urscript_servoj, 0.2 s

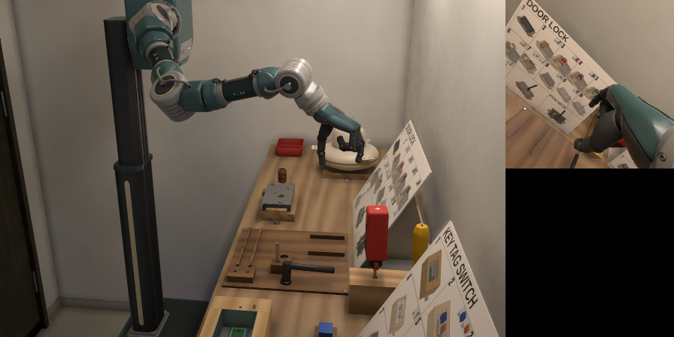R joints 40 55 -12 64 65 -68 -24, 613 -517 261, 4 -2 -100, 99 14 4, 47, tips 15 2 124, 15 84 125, 6 44 74, -10 40 66, -21 39 60. Torso joints 890. Base. Camera 606 -1760 693, -15 93 -35, 99 15 -2
servoj([0.6972, 0.9608, -0.2087, 1.1188, 1.1334, -1.1845, -0.4240])
rq_move(131)
set_thumb([0.015, 0.002, 0.124])
set_index([0.015, 0.084, 0.125])
set_middle([0.006, 0.044, 0.074])
set_ring([-0.010, 0.040, 0.066])
set_little([-0.021, 0.039, 0.060])
set_torso([0.890])
set_base([0.000, 0.000, 0.0000])

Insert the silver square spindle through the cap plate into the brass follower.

servoj([0.4523, 1.0331, -0.1016, 1.2232, 1.1909, -1.0738, -0.4035])
rq_move(176)
set_thumb([0.015, 0.016, 0.124])
set_index([0.015, 0.072, 0.125])
set_middle([0.006, 0.043, 0.074])
set_little([-0.022, 0.040, 0.059])
set_base([0.000, 0.000, 0.0003])
